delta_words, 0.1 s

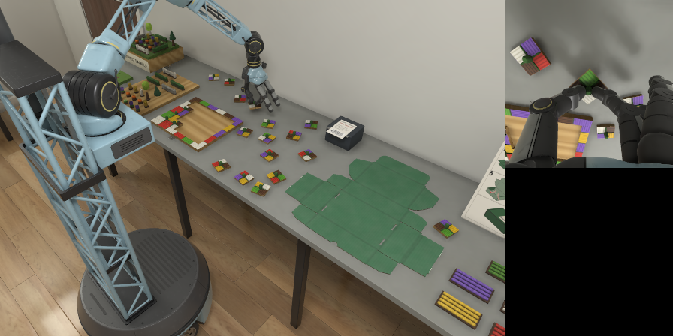R -12 935 1540, 0 100 0, 82 0 -57, 9, tips 0 -18 176, 30 109 169, 0 14 178, -30 109 169. Base. Camera 999, -2 66 75, 100 2 0

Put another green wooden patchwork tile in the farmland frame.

R left 71 away 9 tipnear 1 cw 13 close 9t500507497i500495503m500488495r500494503 B500500500
